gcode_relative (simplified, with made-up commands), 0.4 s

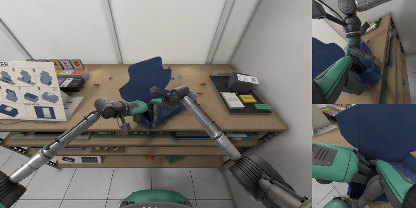R 469 33 861, -38 40 -84, 90 35 -24, 96, tips 15 -19 119, 21 113 121, 4 114 121, -13 114 118, -28 111 98. L 452 55 871, 13 -16 -98, -60 77 -21, 40, tips 15 -19 124, 21 -75 125, 4 -75 125, -12 -75 122, -28 -78 110. Base. Head 0 42. Camera 121 0 1335, 68 0 -73, 0 -100 0

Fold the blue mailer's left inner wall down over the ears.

T1 M100 (index) -1.1 0.8 -0.4
T2 G91 G1 X-0.9 Y-0.5 Z0.3 A0.0 B0.0 C0.0 S40.1
